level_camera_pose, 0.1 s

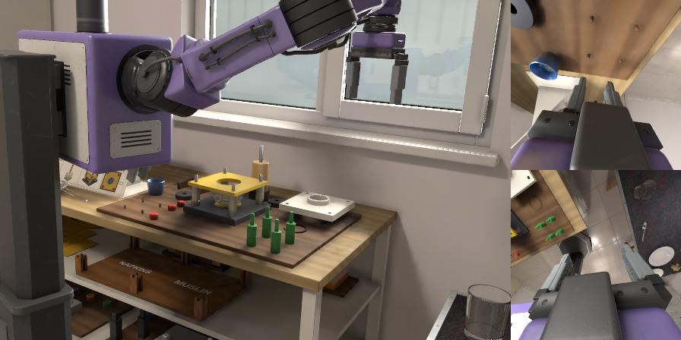R 242 96 1049, 0 100 0, 69 0 -72, 94. L -340 414 1512, -32 93 21, -55 0 -83, 36. Base. Camera 515, 1 24 97, 100 -4 0
R561524512500600500569500428094 L415603628468593521445500417036 B500500500

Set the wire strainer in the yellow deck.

L398607634459587527446500416036
